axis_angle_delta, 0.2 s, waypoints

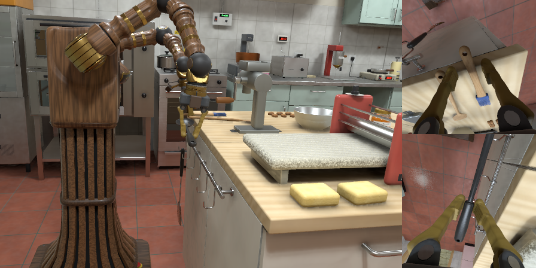R 360 -424 914, -11 -3 -99, 99 -9 -10, 17. L 446 61 878, 17 -1 -98, 7 100 1, 46. Camera 176 -1443 1199, 20 94 -27, 98 -20 5

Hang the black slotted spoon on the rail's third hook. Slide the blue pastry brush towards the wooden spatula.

right position: -4.7 3.8 -4.2; rotation: 0.11 -0.08 0.99 23.2; gripper: 0.0
left position: 0.1 0.9 2.3
